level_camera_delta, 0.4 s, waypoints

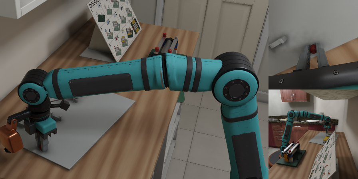R -248 785 842, 0 100 0, 71 0 -70, 16. Camera 807, 3 55 84, 100 -6 0

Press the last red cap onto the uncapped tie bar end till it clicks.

R501492502500500500484
